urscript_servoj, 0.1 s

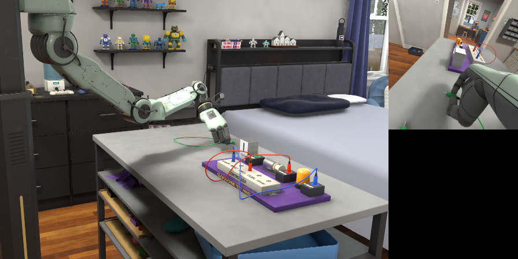R joints 1 47 55 -43 -104 118, 761 -164 30, 28 -19 -94, -53 -85 1, 0, tips 22 41 128, 25 65 131, 8 54 76, -14 52 68. Torso joints 534. Base. Camera -614 -1278 536, 70 67 -24, 69 -72 2
servoj([0.0096, 0.8255, 0.9613, -0.7543, -1.8183, 2.0513])
rq_move(255)
set_thumb([0.022, 0.041, 0.128])
set_index([0.025, 0.065, 0.131])
set_middle([0.008, 0.054, 0.076])
set_ring([-0.014, 0.052, 0.068])
set_torso([0.534])
set_base([0.000, 0.000, 0.0000])

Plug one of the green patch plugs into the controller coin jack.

servoj([0.0319, 0.8090, 1.0711, -0.8250, -1.8669, 1.8409])
set_thumb([0.024, 0.048, 0.126])
set_index([0.026, 0.059, 0.128])
set_middle([0.008, 0.053, 0.076])
set_base([0.000, 0.000, 0.0002])
